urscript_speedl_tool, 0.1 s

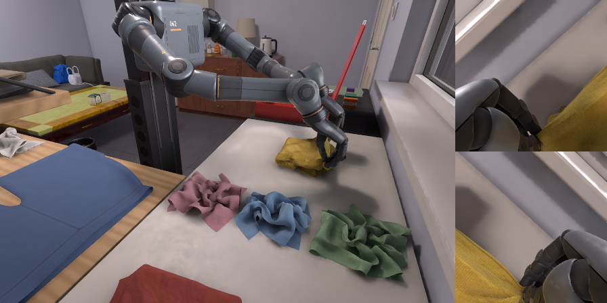R 295 369 646, -5 100 1, 95 5 -31, 0, tips 16 46 120, 24 57 124, 6 57 123, -13 54 121. L 371 371 851, -6 100 3, -88 -6 47, 0, tips 16 -44 122, 24 -56 125, 6 -56 124, -13 -50 121. Base. Camera 1199, 0 47 88, 100 0 0

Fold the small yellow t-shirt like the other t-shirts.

speedl(in_tool([0.005, -0.045, -0.041, -0.04, -0.01, 0.00]), a=5) # right
rq_move(255) # right
set_thumb([0.000, 0.000, 0.000]) # right
set_index([0.000, 0.000, 0.000]) # right
set_middle([0.000, 0.000, 0.000]) # right
set_ring([0.000, 0.000, 0.000]) # right
speedl(in_tool([0.004, 0.041, -0.046, 0.04, 0.05, 0.00]), a=5) # left
rq_move(255) # left
set_thumb([0.000, 0.000, 0.000]) # left
set_index([0.000, 0.000, 0.000]) # left
set_middle([0.000, 0.000, 0.000]) # left
set_ring([0.000, 0.000, 0.000]) # left
set_base([0.000, 0.000, 0.00])
